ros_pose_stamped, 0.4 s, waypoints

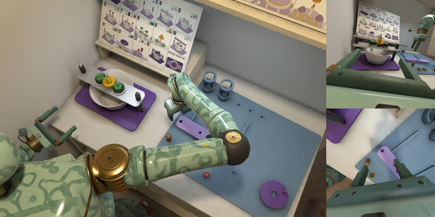R 281 -502 964, 0 0 -100, 22 -97 0, 74. L 391 -64 979, 48 -88 4, -88 -48 -1, 110. Base. Camera -190 -333 2025, 43 -9 -90, -29 -96 -4
right_pose: {position: {x: 0.2812, y: -0.5017, z: 0.9641}, orientation: {x: 0.994, y: 0.112, z: -0.002, w: 0.001}}
right_gripper: {position: 0.0737}
left_pose: {position: {x: 0.3906, y: -0.0638, z: 0.9791}, orientation: {x: 0.594, y: -0.356, z: 0.622, w: 0.366}}
left_gripper: {position: 0.1100}
base: {forward: 0.0000, left: 0.0000, turn_left: 0.000}

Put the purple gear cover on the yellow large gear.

right_pose: {position: {x: 0.1869, y: -0.5993, z: 0.8761}, orientation: {x: 0.942, y: 0.336, z: -0.001, w: 0.000}}
left_pose: {position: {x: 0.3907, y: -0.0637, z: 0.9790}, orientation: {x: 0.594, y: -0.355, z: 0.622, w: 0.366}}
base: {forward: 0.0001, left: 0.0001, turn_left: 0.000}
